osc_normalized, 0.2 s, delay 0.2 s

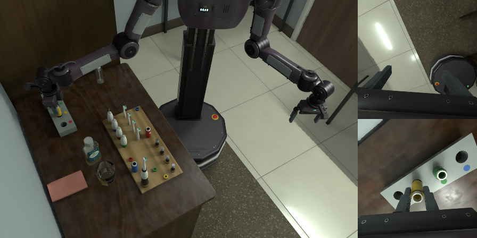R 305 -677 79, 0 0 -100, -100 -1 0, 26. L 375 457 106, 0 0 -100, 0 -100 0, 110. Base. Camera 1217 -239 1256, -59 8 -80, 4 100 7

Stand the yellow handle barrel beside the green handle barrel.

[-0.002, 0.000, -0.019, -0.010, -0.003, 0.001, 0.74, 0.000, 0.000, 0.000, 0.000, 0.000, 0.000, -1.00, 0.000, 0.000, 0.000]
